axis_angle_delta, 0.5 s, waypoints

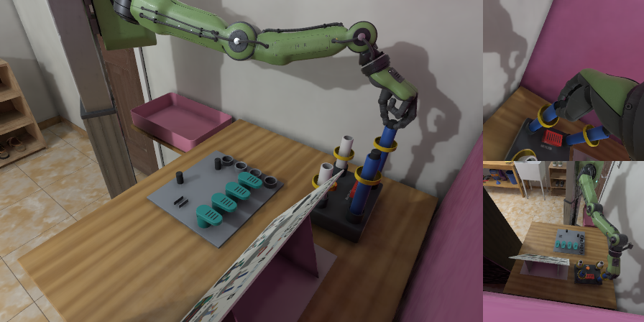R 582 -700 275, 4 -9 -99, 47 -88 10, 12, tips 16 32 124, 23 60 125, 6 59 125, -10 43 56. Base. Camera -30 -1159 662, 31 73 -61, 92 -39 0

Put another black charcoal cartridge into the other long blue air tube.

position: 0.0 0.0 0.0; rotation: -0.19 0.81 -0.55 0.1; gripper: 2.4; thumb: 0.0 -0.7 0.0; index: 0.0 0.8 0.0; middle: 0.0 0.9 0.0; ring: 0.0 -0.1 0.1
base: 0.0 0.0 0.0
